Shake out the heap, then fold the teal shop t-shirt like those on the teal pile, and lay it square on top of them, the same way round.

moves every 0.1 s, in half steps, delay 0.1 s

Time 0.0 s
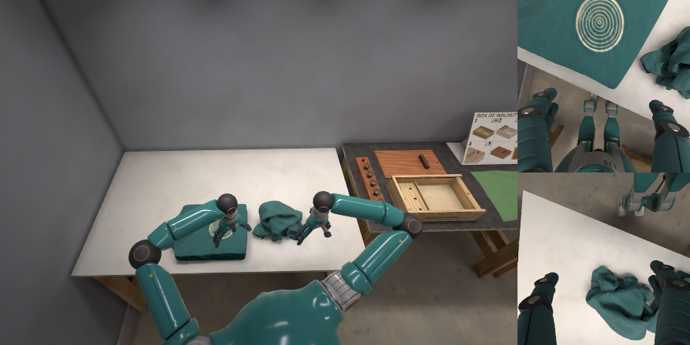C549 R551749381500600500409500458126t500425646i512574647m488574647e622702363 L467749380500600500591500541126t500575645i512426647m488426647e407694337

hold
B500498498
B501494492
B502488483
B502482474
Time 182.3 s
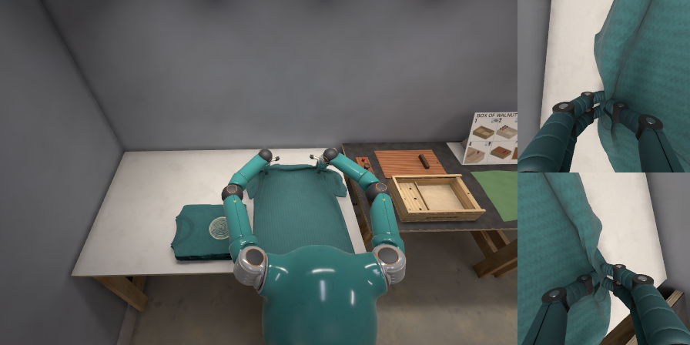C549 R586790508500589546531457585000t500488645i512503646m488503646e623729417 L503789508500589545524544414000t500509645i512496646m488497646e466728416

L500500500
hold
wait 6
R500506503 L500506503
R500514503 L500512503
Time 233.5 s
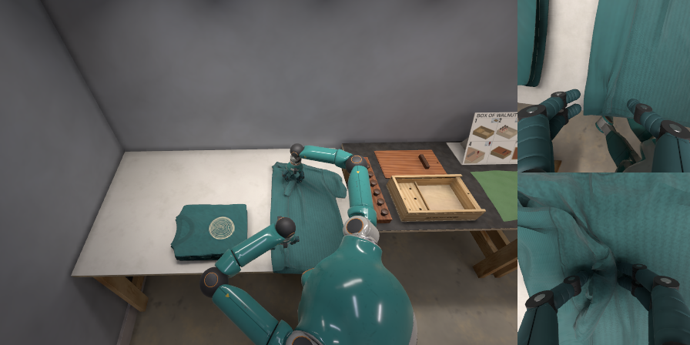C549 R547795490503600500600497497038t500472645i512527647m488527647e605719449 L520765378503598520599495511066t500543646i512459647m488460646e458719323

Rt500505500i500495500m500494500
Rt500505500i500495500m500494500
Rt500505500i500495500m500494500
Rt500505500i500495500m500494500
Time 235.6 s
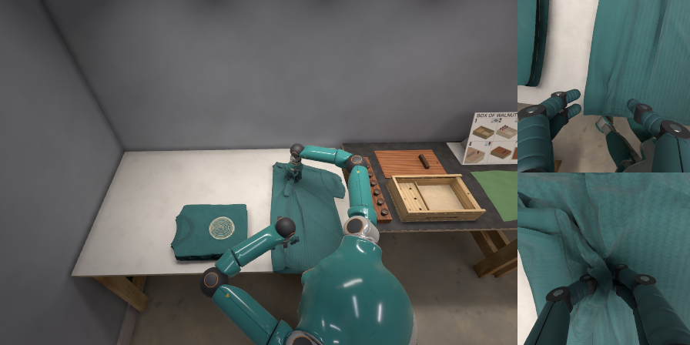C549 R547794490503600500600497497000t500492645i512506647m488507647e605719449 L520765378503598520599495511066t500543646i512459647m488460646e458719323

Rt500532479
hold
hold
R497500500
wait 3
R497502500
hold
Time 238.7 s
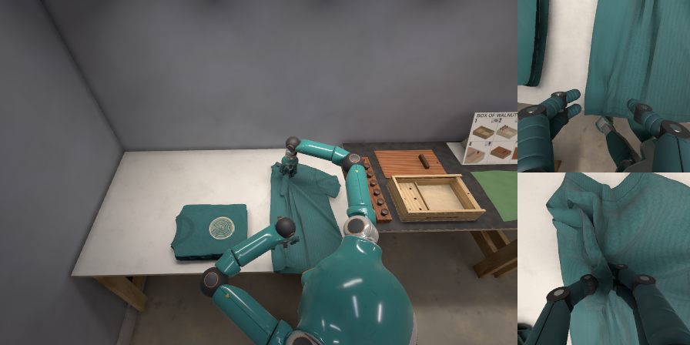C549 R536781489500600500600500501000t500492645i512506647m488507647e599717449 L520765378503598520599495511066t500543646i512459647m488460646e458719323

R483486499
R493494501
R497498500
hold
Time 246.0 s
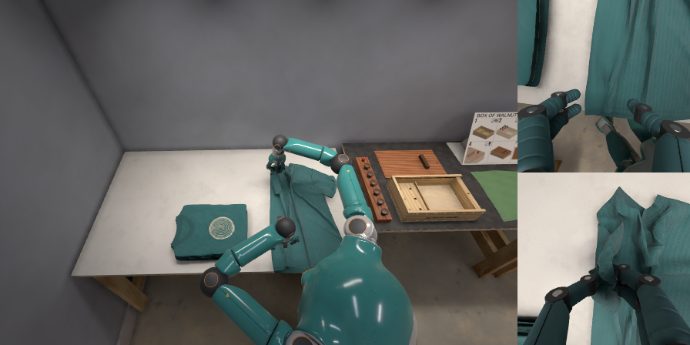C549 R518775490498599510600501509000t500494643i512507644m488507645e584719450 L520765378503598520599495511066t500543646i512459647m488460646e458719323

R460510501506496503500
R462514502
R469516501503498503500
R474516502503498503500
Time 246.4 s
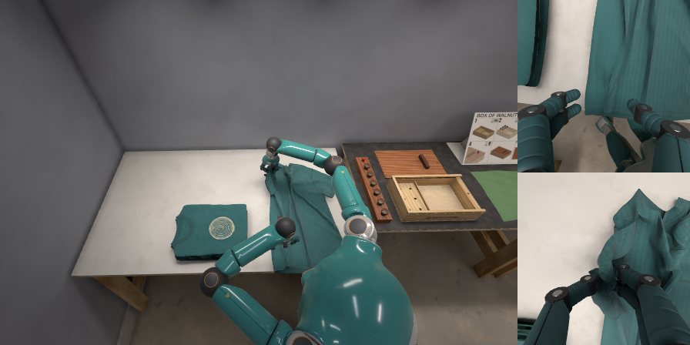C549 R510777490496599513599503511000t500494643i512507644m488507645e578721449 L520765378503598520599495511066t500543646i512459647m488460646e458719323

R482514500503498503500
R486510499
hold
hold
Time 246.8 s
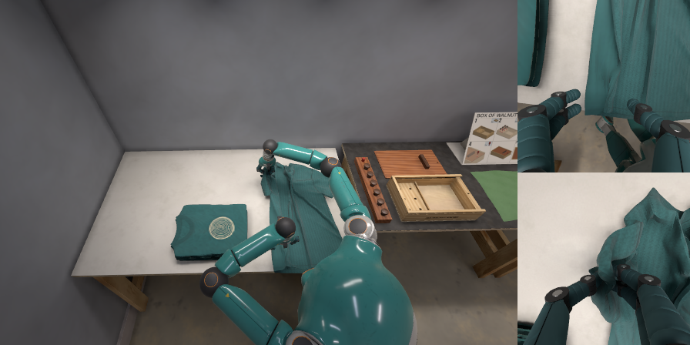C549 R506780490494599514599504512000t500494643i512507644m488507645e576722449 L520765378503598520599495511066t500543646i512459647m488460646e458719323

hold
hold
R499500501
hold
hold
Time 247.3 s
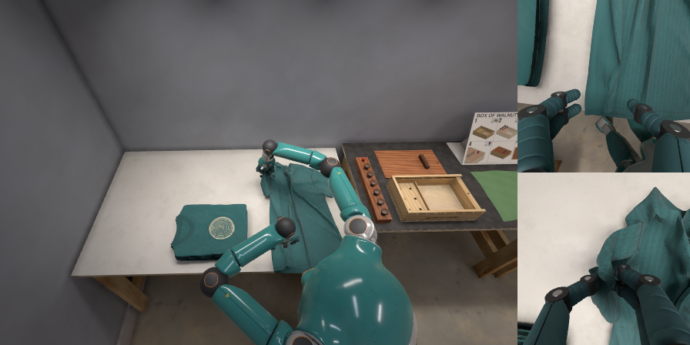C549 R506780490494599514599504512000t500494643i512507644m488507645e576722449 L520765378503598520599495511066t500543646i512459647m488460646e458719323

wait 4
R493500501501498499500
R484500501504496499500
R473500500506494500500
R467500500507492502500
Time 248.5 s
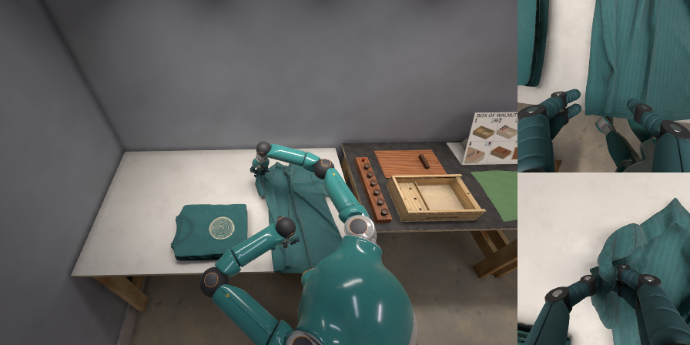C549 R495781491492598520598504520000t500494643i512507644m488507644e566724447 L520765378503598520599495511066t500543646i512459647m488460646e458719323

R473522500506494500500
R480522502504496502500
R484518501504496502500
R490514501
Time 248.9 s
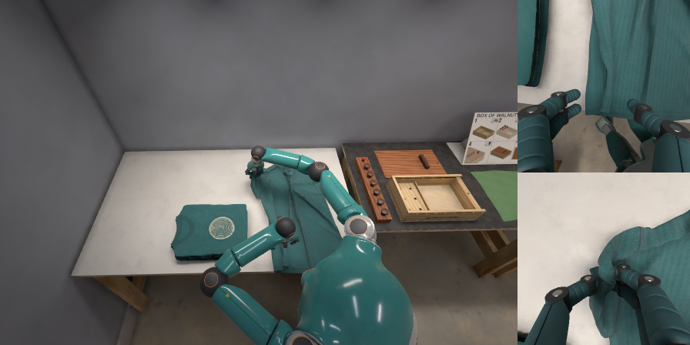C549 R490786491491597524597503524000t500494643i512507644m488507644e562726445 L520765378503598520599495511066t500543646i512459647m488460646e458719323

R494508500
hold
hold
hold
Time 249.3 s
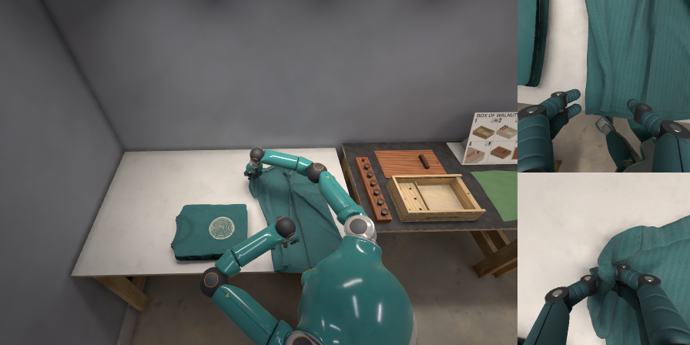C549 R489787491491596525597503525000t500494643i512507644m488507644e561727445 L520765378503598520599495511066t500543646i512459647m488460646e458719323

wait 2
R506492500499500499500
R513484499499502499500
R520474501497504500500
R527472500494504500500
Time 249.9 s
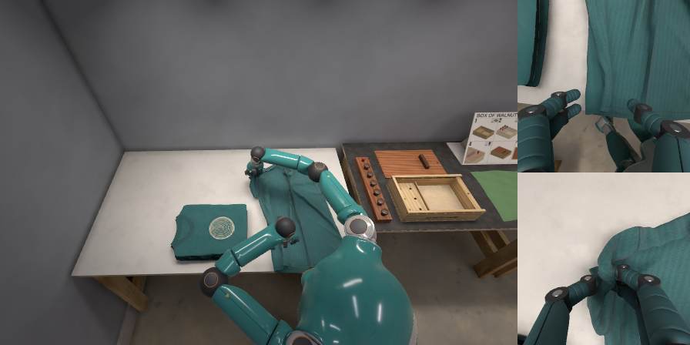C549 R491784491492597524597503524000t500494643i512507644m488507644e563725446 L520765378503598520599495511066t500543646i512459647m488460646e458719323

R534472502494506500500
R540476499494508497500
R545480502494508497500
R548484502493506498500
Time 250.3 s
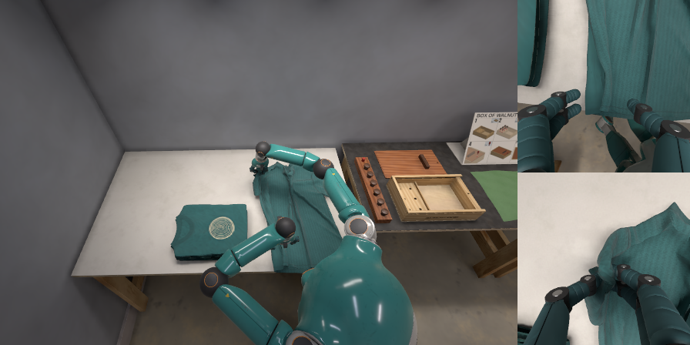C549 R499778491494598520598502519000t500494643i512507644m488507644e570722448 L520765378503598520599495511066t500543646i512459647m488460646e458719323

R550488501493506498500
R548490500493506498500
R548496502493506498500
R548502502493506498500
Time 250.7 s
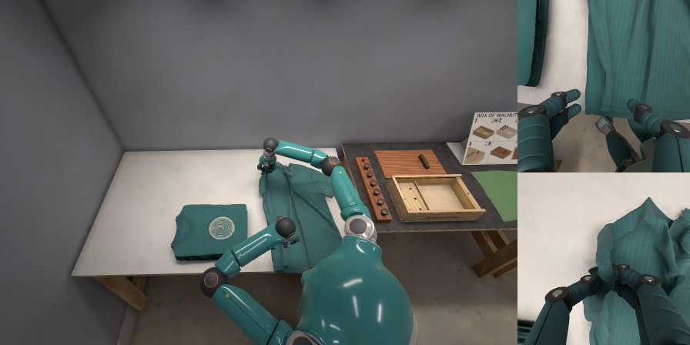C549 R510776491496599516599502514000t500494643i512507644m488507644e579720450 L520765378503598520599495511066t500543646i512459647m488460646e458719323

R548508502494506500500
R547512501494506500500
R547518501493508501500
R543524499493508501500
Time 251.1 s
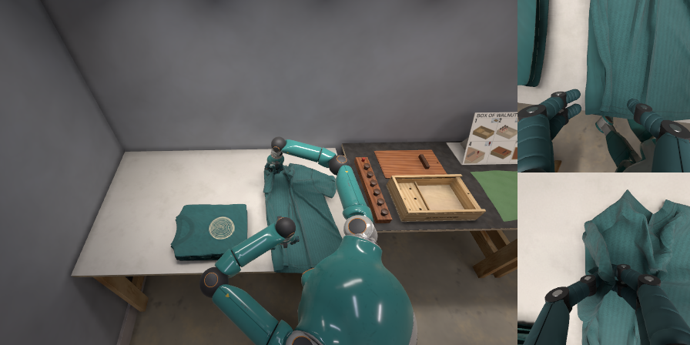C549 R520779491496599512600503509000t500494643i512507644m488507644e588720450 L520765378503598520599495511066t500543646i512459647m488460646e458719323

R541530501494506503500
R535532500493506504500e536494498
R530532500493506504500e524498500
R523528501496506504500
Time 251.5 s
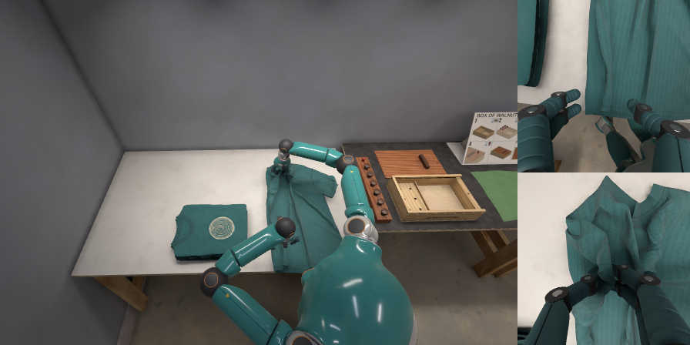C549 R528785491494600507600505504000t500494643i512507644m488507644e595719450 L520766378503598520599495511066t500543646i512459647m488460646e458719323

R514524501497504503500
R508516500499504501500
hold
hold
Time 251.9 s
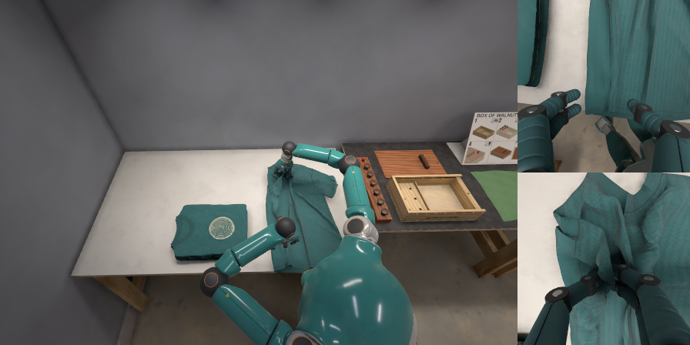C549 R530789491493600506600507501000t500494643i512507644m488507644e597720450 L520765378503598520599495511066t500543646i512459647m488460646e458719324

R500500500
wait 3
R504500502
R508500503497500500500
R514502504
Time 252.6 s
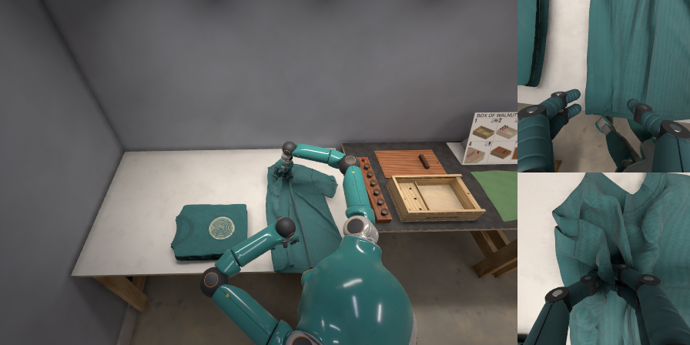C549 R531789491493600506600507501000t500494643i512507644m488507644e598720450 L520765378503598520599495511066t500543646i512459647m488460646e458719324

R520504504497500500500
R520506504497500500500
R518508505497500500500
R514508504
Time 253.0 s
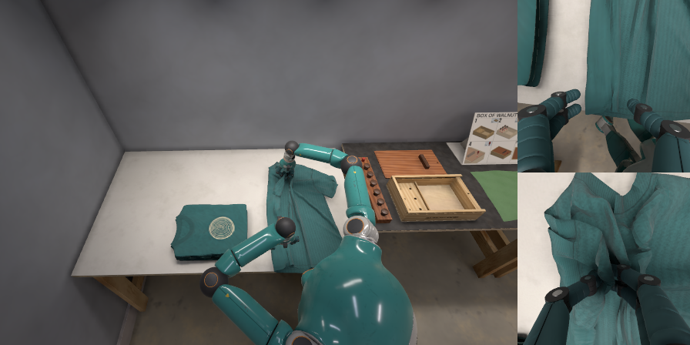C549 R535790492493600503600507501000t500494643i512507644m488507644e600720450 L520765378503598520599495511066t500543646i512459647m488460646e458719324

R510506502
R503504500
hold
hold
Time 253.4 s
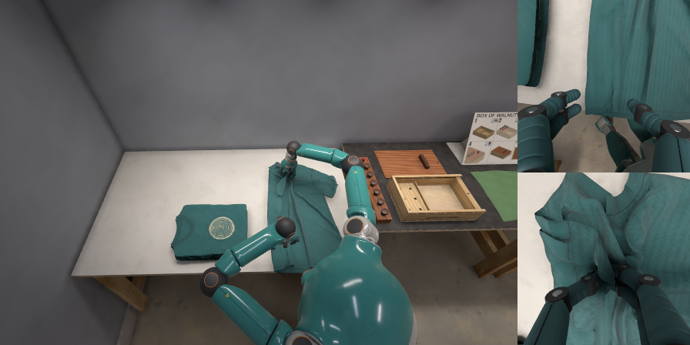C549 R536791492494600503600506501000t500494643i512507644m488507644e601720449 L520765378503598520599495511066t500543646i512459647m488460646e458719324

hold
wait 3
R503500506
R504500513501500499500
R505500517
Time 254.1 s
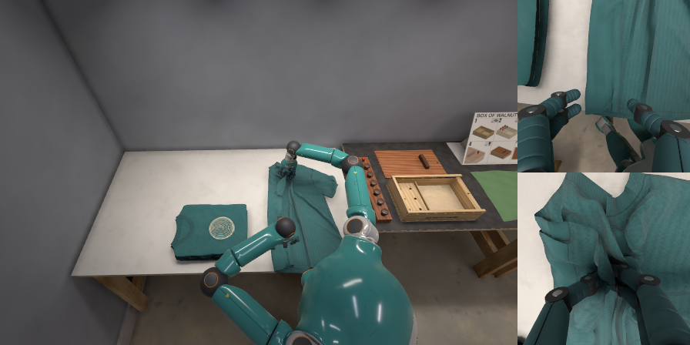C549 R537791494494600503600506501000t500494643i512507644m488507644e600720450 L520765378503598520599495511066t500543646i512459647m488460646e458719324

R503500516501500499500
R504500510
hold
hold
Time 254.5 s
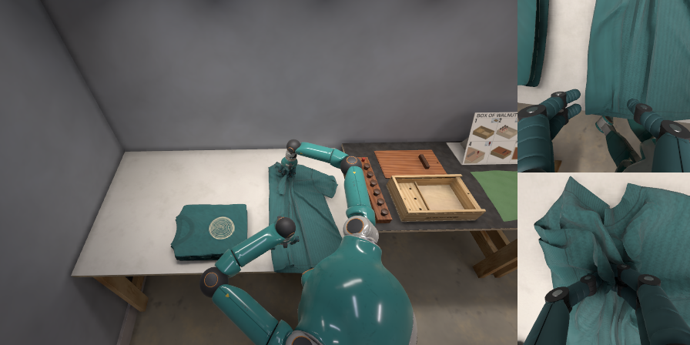C549 R537791496495600504600505501000t500494643i512507644m488507644e599721450 L520765378503598520599495511066t500543646i512459647m488460646e458719324

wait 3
Rt500521486i500483491m500483491
R501500499501500499500t500505496i500498498m500497498
R503500500t500485502i500515502m500515502
R503500500t500478503i500521502m500521502
R503500500t500476503i500522502m500523502
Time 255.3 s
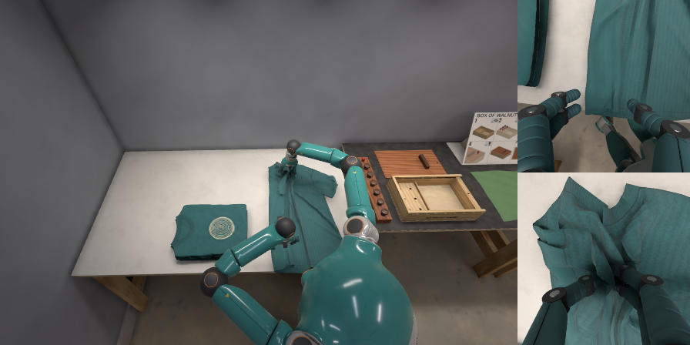C549 R538791496495600505600505501017t500483644i512517646m488517646e600721450 L520765378503598520599495511066t500543646i512459647m488460646e458719324

Rt500487502i500512501m500512501
R503500500t500496500i500504500m500504500
R504500499
hold
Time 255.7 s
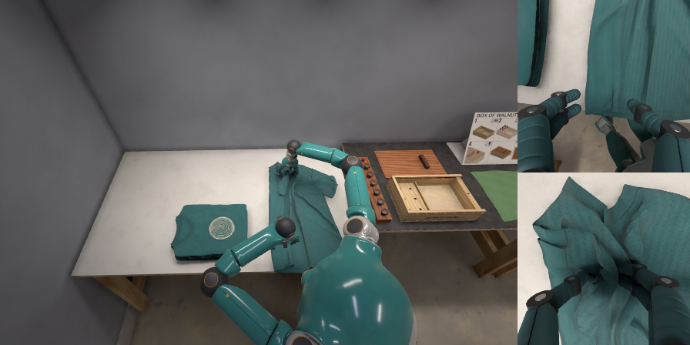C549 R538791496495600505600505501041t500471645i512528646m488528647e600720449 L520765378503598520599495511066t500543646i512459647m488460646e458719324

R501500499
R501500499
R503500500501500499500
R503500500
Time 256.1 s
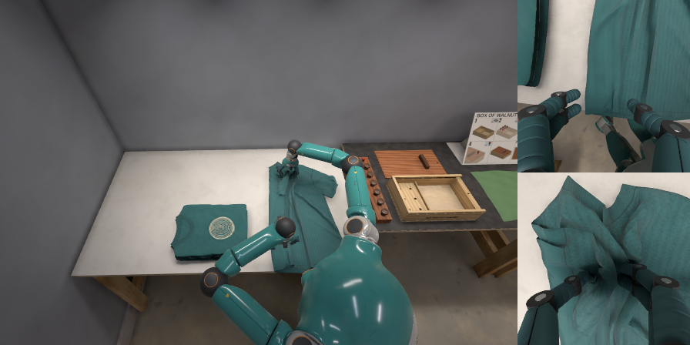C549 R539791495495600505600505501040t500471645i512528646m488528646e601720449 L520765378503598520599495511066t500543646i512459647m488460646e458719324

R503500500
R501500499
hold
hold
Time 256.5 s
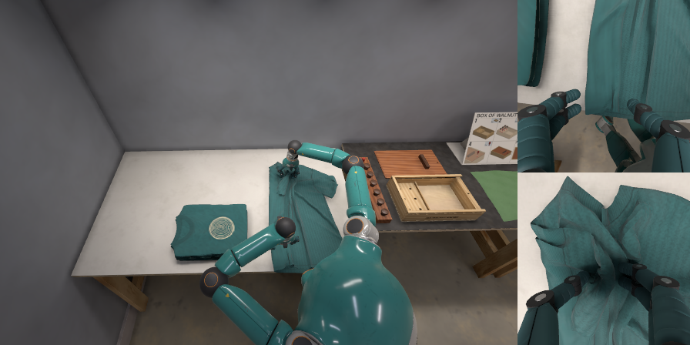C549 R539791495496600505600504501040t500471645i512528646m488528646e601720449 L520765378503598520599495511066t500543646i512459647m488460646e458719324

hold
R500486500501500501500
R500468500503500500500
R501450499506498500500
R502440496508498500500
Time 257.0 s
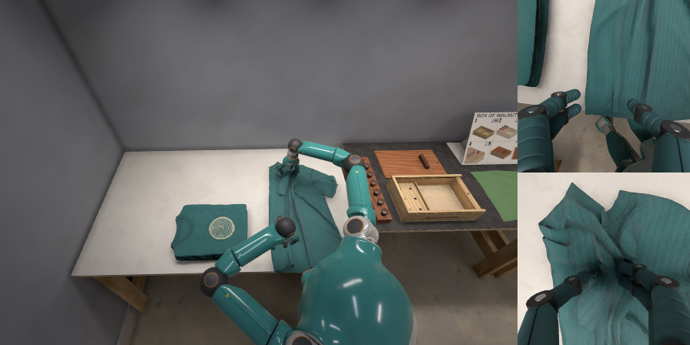C549 R539785495495600508600505502040t500471645i512528646m488528646e603717449 L520765378503598520599495511066t500543646i512459647m488460646e458719324

R501432489514496501500
R498428483518494500500
R497428473518494500500
R496432466518494500500
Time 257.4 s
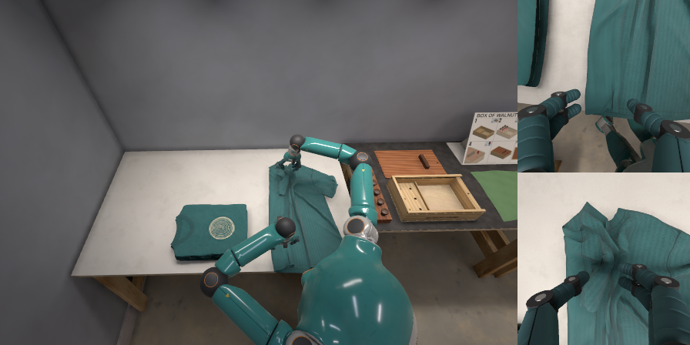C549 R539770492495598520600504506040t500471645i512528646m488528646e608711447 L520765378503598520599495511066t500543646i512459647m488460646e458719324

R495436459518494500500
R494440454517496501500
R495448456514496501500
R495460462513496499500
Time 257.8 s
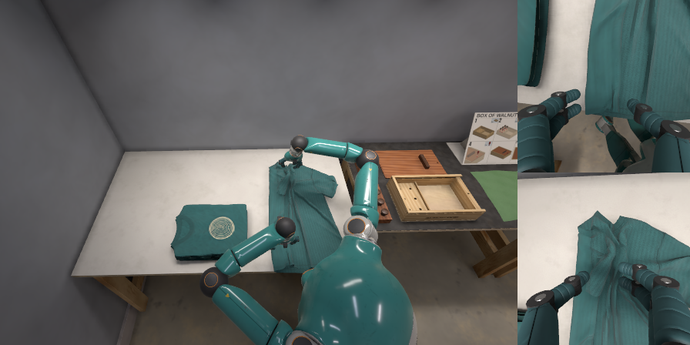C549 R537757483493594532599503510040t500471645i512528646m488528646e613705445 L520765378503598520599495511066t500543646i512459647m488460646e458719324

R494472470508496500500
R497480479506498500500
R499490487
hold
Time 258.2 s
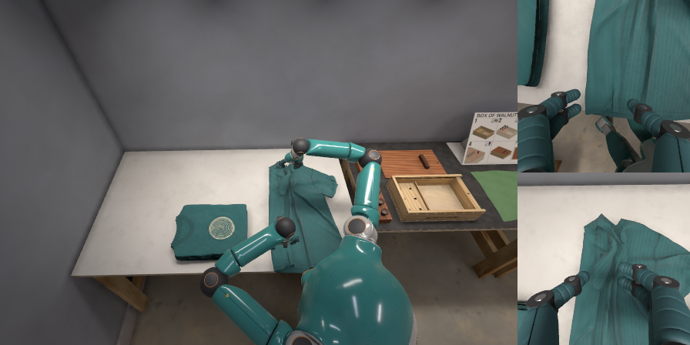C549 R537752479493593537599503512040t500471645i512528646m488528646e614704444 L520765378503598520599495511066t500543646i512459647m488460646e458719324

hold
hold
R488498489499494499500t500502500i500498500m500498500 L482494500500496500500t500492500i500508500m500509500
R476498476500486497500t500512497i500491498m500491498 L462488499501490501500t500488500i500512500m500511501
R462496461500478497500t500503500i500498500m500498500 L439480498501484501500t500496500i500503500m500502500
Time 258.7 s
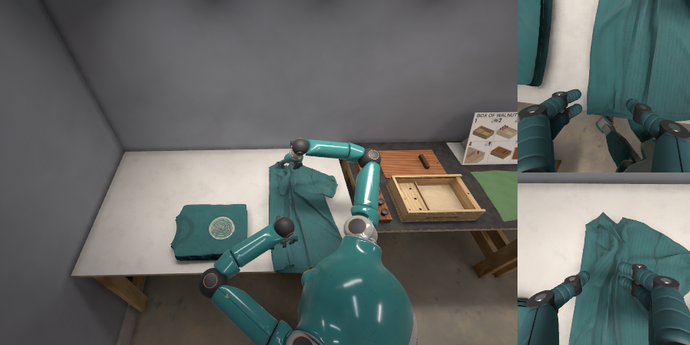C549 R534752476492593536599502517035t500474645i512526646m488526646e612705445 L516764378502598521599495515054t500536646i512465647m488466646e456718321

R454496450500472497500t500512497i500490498m500490498 L424476496501480501500t500491498i500507499m500507499
R449496441499468496500t500496501i500502501m500502501e463502509 L412472496501478501500t500496500i500504500m500504500
R447498435500466494500t500496501m500502501e458506511 L408472494503476503500t500490498i500508499m500508499
R447498429500464494500e456508510 L408472494501474504500t500479494i500517496m500516496
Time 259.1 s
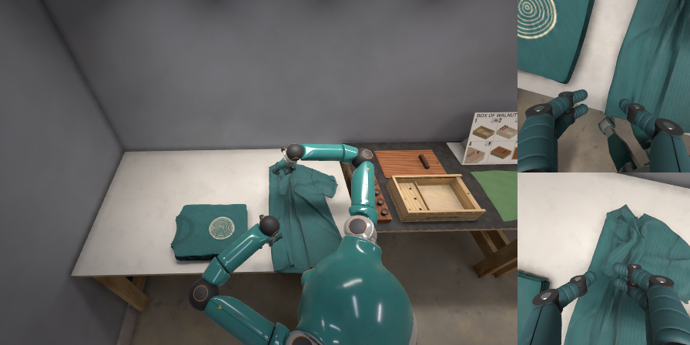C549 R523751464487593534592499539029t500477644i512523646m488523646e605706447 L498759378497597522595496530041t500529645i512471646m488471646e450715311

R449498425499464496500t500497501 L408476494501474504500t500501500i500500501m500499500
R450496424499464496500 L410476493501474504500t500507502i500496501m500495501
R452502422499464496500 L410482490501474504500m500492502
R454498423499464496500 L413484490503474503500
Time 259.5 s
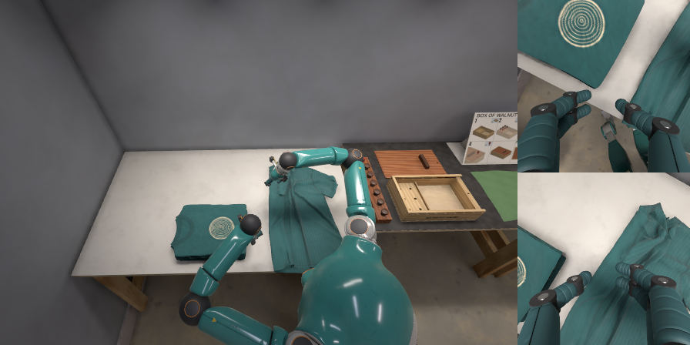C549 R512751448481594529578497562034t500474645i512525646m488525647e594708449 L478754376490597522588498548039t500528645i512473646m488472646e446713301

R459500419499466496500 L413486490503474503500
R459500413499466496500 L410490487501472504500
R459500407500464494500 L410494484501472504500
R461502400500464494500 L411496476501470504500
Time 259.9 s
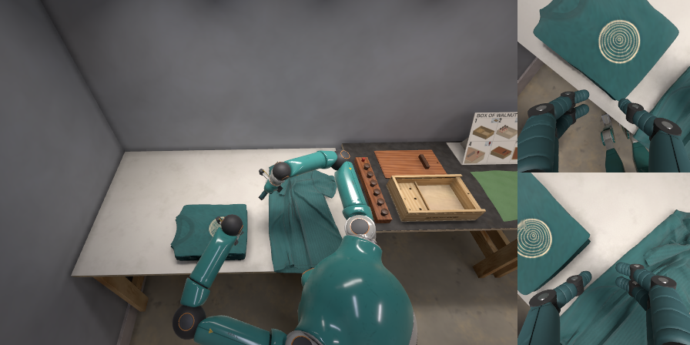C549 R503751429478595523559494580034t500474645i512525646m488525647e580711449 L459752373484597520576499565041t500530645i512472646m488471646e443712293

R461504397499466496500e423500486 L411496467503470506500
R464502398499468496500 L414498459504472504500e491494449
R466502396499468496500 L416498452503472503500e493494444
R467504395499470496500 L419496446501472504500e496492445
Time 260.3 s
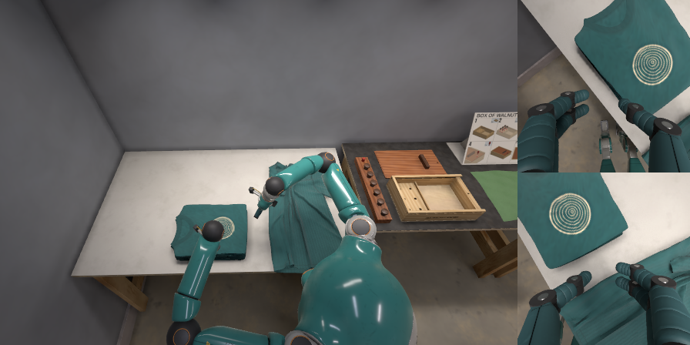C549 R494751407476596517538493592034t500474645i512525646m488525647e563711445 L440751364477596518560500580041t500530645i512471646m488471646e441711282

R471508394499470496500 L422500441501472504500
R474508394499470496500 L425498435501474504500
R474506394499470496500 L428498433503474503500
R477506394499472496500 L431500433503474503500
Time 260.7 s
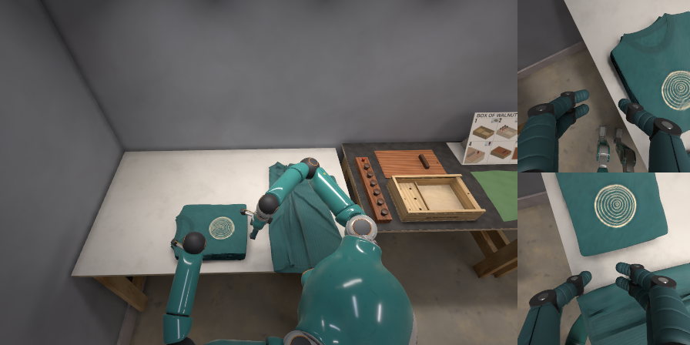C549 R488753384477597511516493598034t500474645i512525646m488525647e545711436 L423751351471595513543500590041t500530645i512471646m488471646e441710270

R478506396499472496500 L434500433501476504500
R482506406499476499500 L442498436500478503500
R487506420499480499500 L453498445501482501500
R492506440499484499500 L467500460501486501500
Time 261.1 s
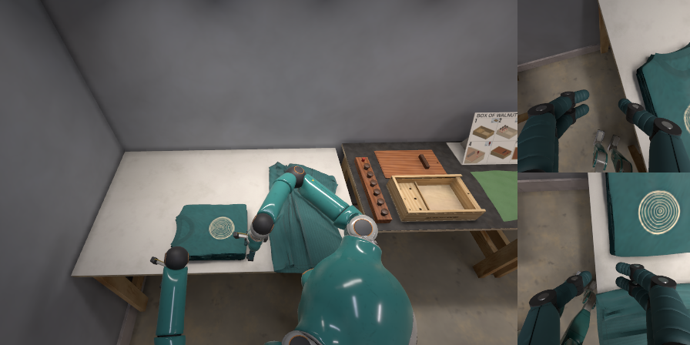C549 R484754364477597506498493600034t500474645i512525646m488525647e531711424 L410750337468594510528500596041t500530645i512471646m488471646e442710259

R494504457499488499500 L475500472500490503500
R495502480 L487500485
R499500493
R500500500500500500500
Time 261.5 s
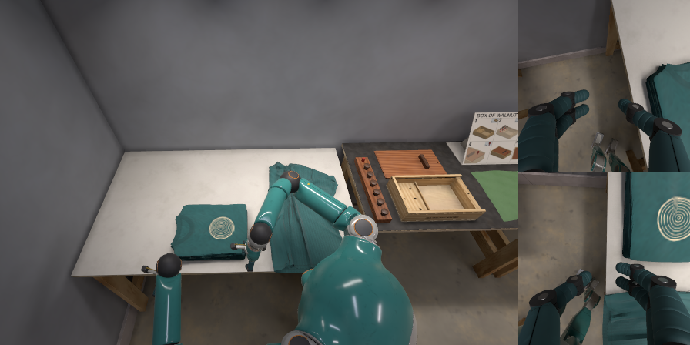C549 R483754358478597504493494600034t500474645i512525646m488525647e527712421 L407751333466594508524500597041t500530645i512471646m488471646e443710257

hold
hold
B500501497
B500501492
B500502486
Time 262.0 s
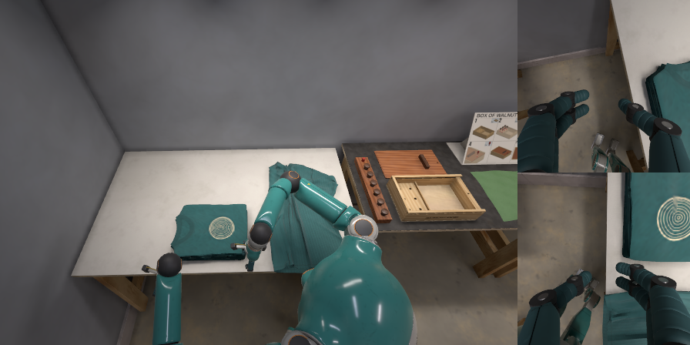C549 R483754358478597505494494600034t500474645i512525646m488525647e528711421 L407751335466594508525500597041t500530645i512471646m488471646e442710258

B500504480
B500505474
B500506469
B501507464
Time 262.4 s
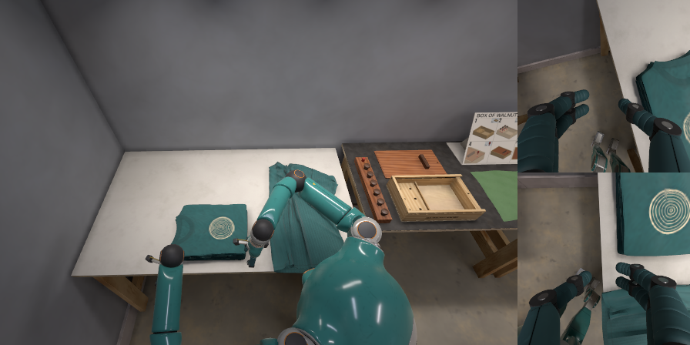C549 R486754363478597506501494600034t500474645i512525646m488525647e535712422 L408751345467594511532500595041t500530645i512471646m488471646e438710266

B501508458
B501508453
B500509448
B500510444
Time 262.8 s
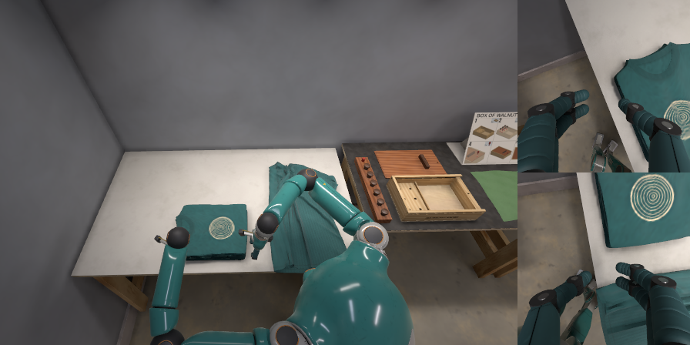C549 R492754372479597509515494599034t500474645i512525646m488525647e549712423 L412751365469594515544500590041t500530645i512471646m488471646e430710282

B501511440
B501512436
B501513431
B501513428
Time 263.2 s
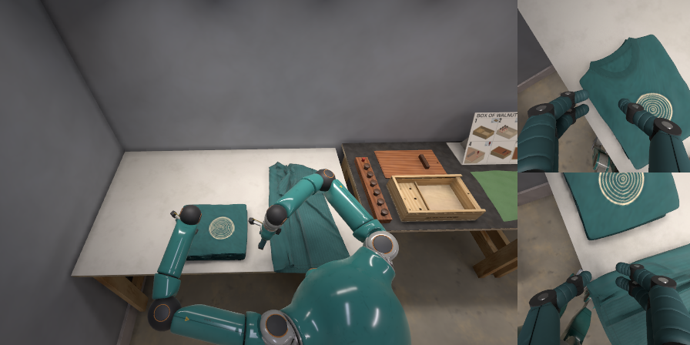C549 R502754382481597513533494594034t500474645i512525646m488525647e568712422 L422751390473594521561500579041t500530645i512471646m488471646e424710306

B501513425
B501514423
B501515420
B502515418
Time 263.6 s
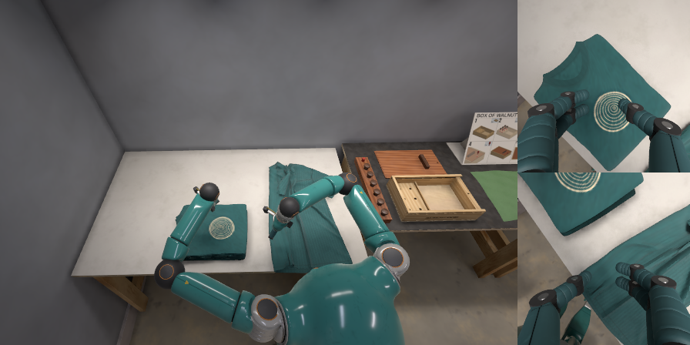C549 R516754392485597517554494584034t500474645i512525646m488525647e590712415 L441751418478594526577500563041t500530645i512471646m488471646e423710335

B502515416
B501516414
B501516414
B501516413
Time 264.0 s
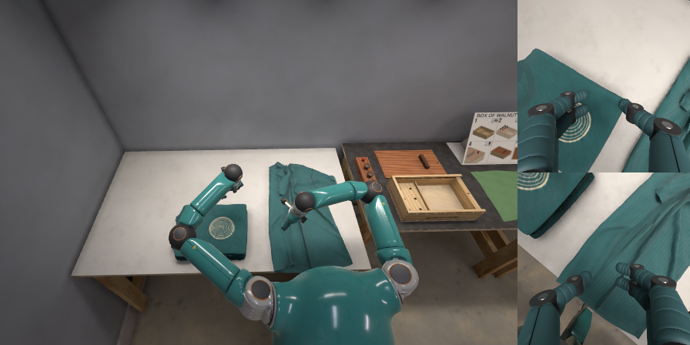C549 R534754398490597520574494567034t500474645i512525646m488525647e611712402 L468751443486594531591500541041t500530645i512471646m488471646e430710368

B502515414
B502515414
B502515415
B501516416
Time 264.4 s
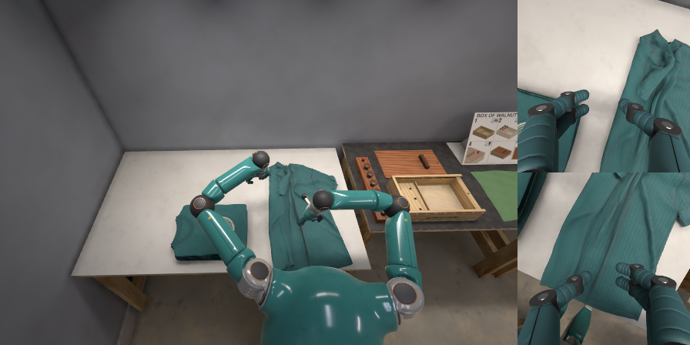C549 R554754400495597522589494546034t500474645i512525646m488525647e629712384 L502751460494594534599500517041t500530645i512471646m488471646e446710397

B501515418
B501515419
B501514421
B501514425
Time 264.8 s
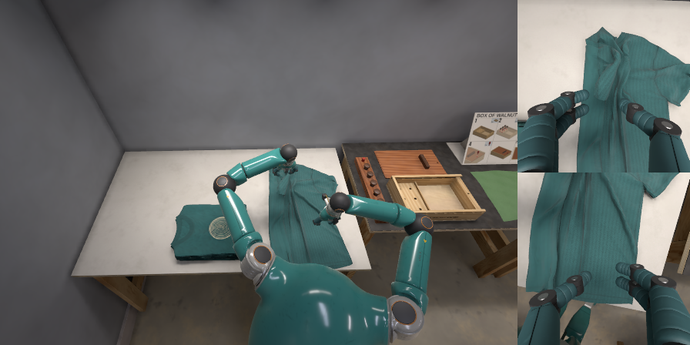C549 R572754397501597523597494523034t500474645i512525646m488525647e641712363 L535751468502594534600500492041t500530645i512471646m488471646e466710420

B501513427
B501513431
B501512434
B501511438
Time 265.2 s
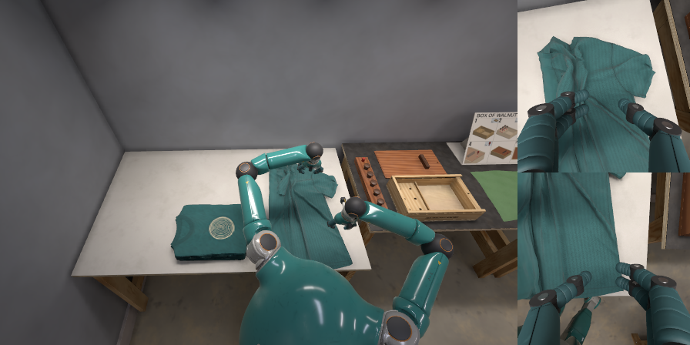C549 R586754391505597522600494502034t500474645i512525646m488525647e647712343 L566751468510594533596500472041t500530645i512471646m488471646e488710436

B501510442
B501510446
B500509451
B500508457
